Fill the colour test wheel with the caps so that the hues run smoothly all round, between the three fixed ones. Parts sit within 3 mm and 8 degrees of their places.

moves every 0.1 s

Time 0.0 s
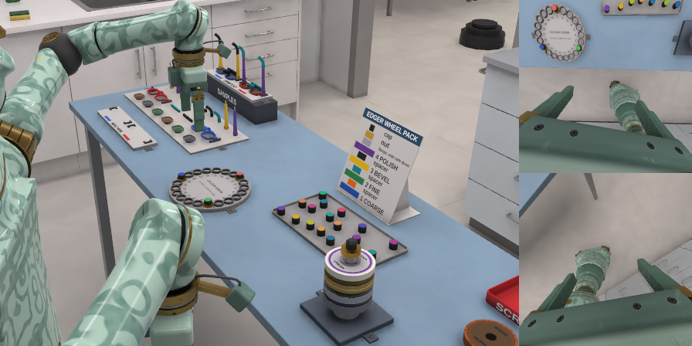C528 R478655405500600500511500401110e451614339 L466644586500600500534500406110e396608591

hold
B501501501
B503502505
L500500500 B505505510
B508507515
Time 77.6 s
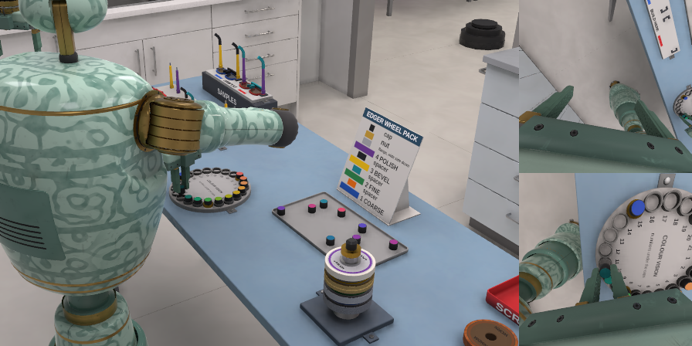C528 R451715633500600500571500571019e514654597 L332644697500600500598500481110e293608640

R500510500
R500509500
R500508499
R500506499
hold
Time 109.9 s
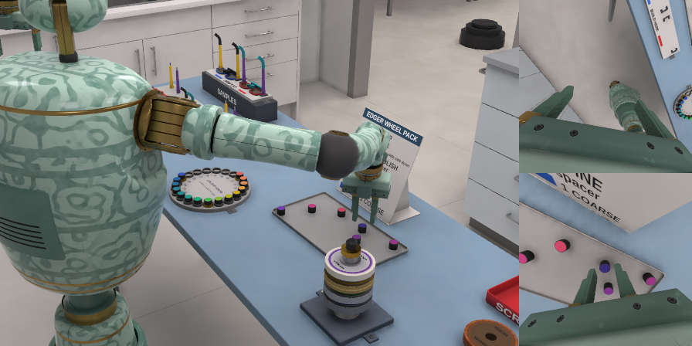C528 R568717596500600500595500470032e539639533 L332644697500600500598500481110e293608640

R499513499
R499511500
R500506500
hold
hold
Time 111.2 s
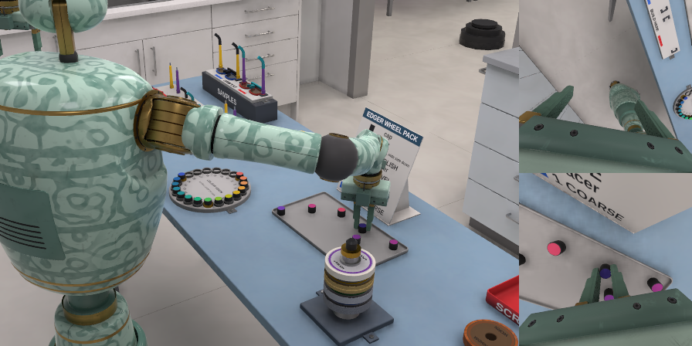C528 R567721596500600500595500470019e539641534 L332644697500600500598500481110e293608640

R498478500
R490471505
R479471512
R466476520
R458482526
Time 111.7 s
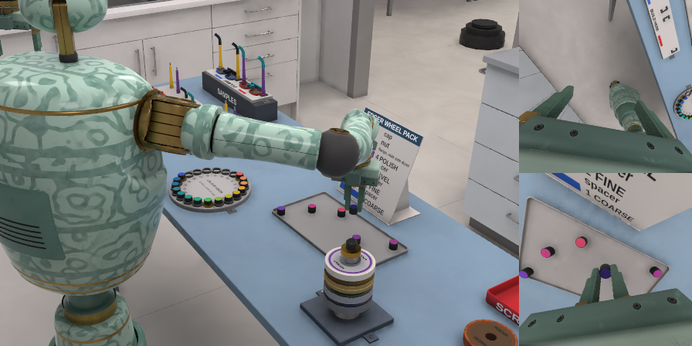C528 R559709601501600500595500470019e539637533 L332644697500600500598500481110e293608640

R453490528500499501500
R451496529
R451499529e501504526
R452499529500499500500
R452499529
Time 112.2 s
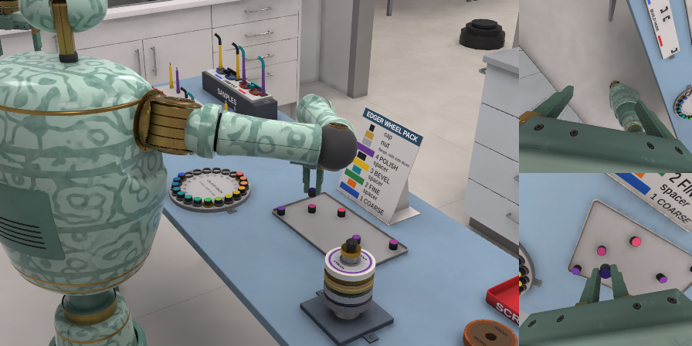C528 R534706616500600500596500471019e540640544 L332644697500600500598500481110e293608640

R451500529
R451500528
R451500528501499501500
R451499529
R452499529500499500500
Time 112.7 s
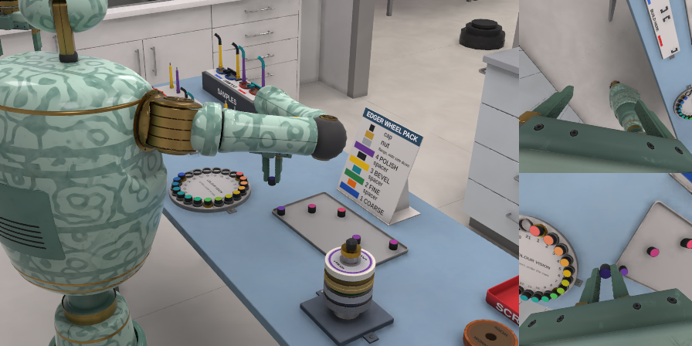C528 R509706631500600500596500472019e536644564 L332644697500600500598500481110e293608640

R452500529
R452500529
R451500528
R451499528501499501500
R451500528
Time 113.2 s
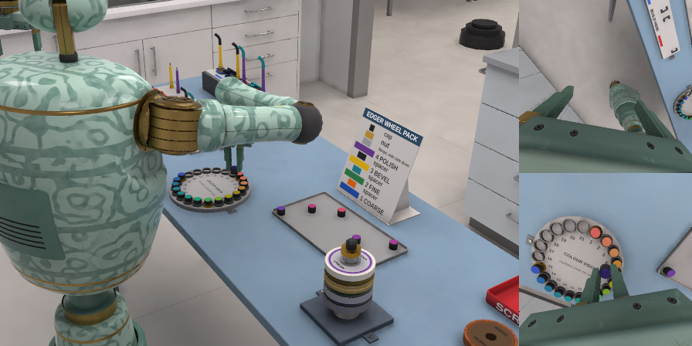C528 R483706646500600500596500473019e525645588 L332644697500600500598500481110e293608640

R452501529
R452504529501499500500
R454508528
R459512524
R466512520
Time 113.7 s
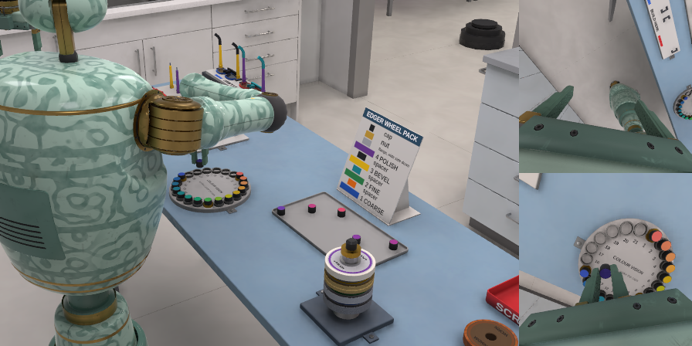C528 R459709661500600500597500474019e506648606 L332644697500600500598500481110e293608640

R477511514
R487509508
R494505503500499500500
hold
hold
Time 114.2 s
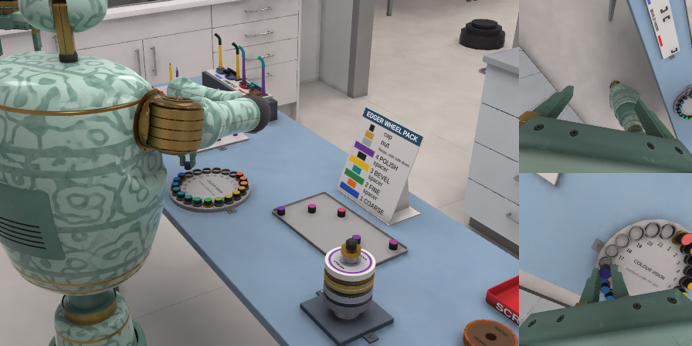C528 R452713665500600500597500475019e498650610 L332644697500600500598500481110e293608640

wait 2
R500505500
R500509500
R500511500
R500510499
R500509499
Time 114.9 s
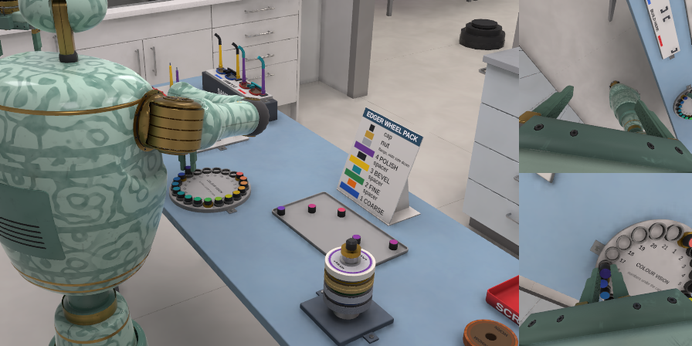C528 R452717665500600500597500475019e497653610 L332644697500600500598500481110e293608640

R500508500
hold
R500502499
hold
hold
R500501499500500500513
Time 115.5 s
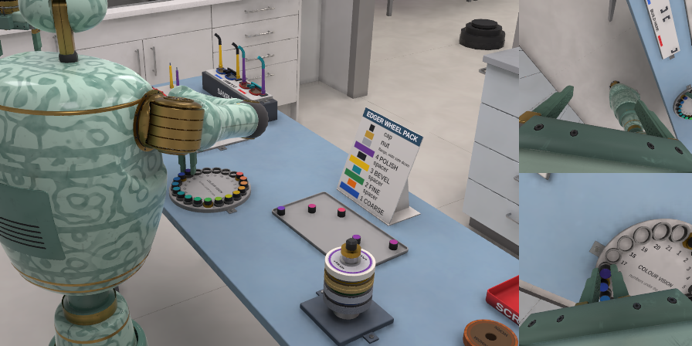C528 R452719665500600500597500475019e497654609 L332644697500600500598500481110e293608640

hold
hold
hold
hold
hold
R500489500
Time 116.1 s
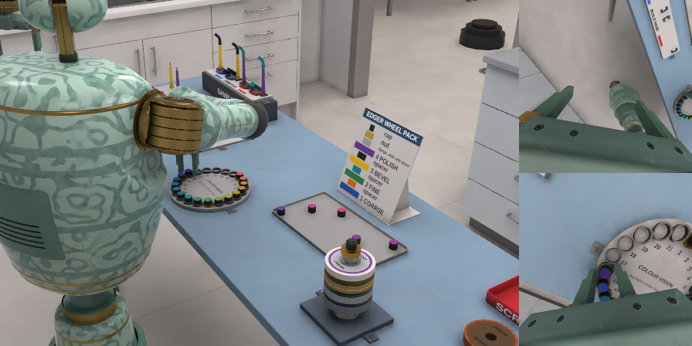C528 R452720665500600500597500475032e497654609 L332644697500600500598500481110e293608640

R502478499
R510473493500499500500
R519475485500498500500
R530480477500496500500
R538485471500495500500
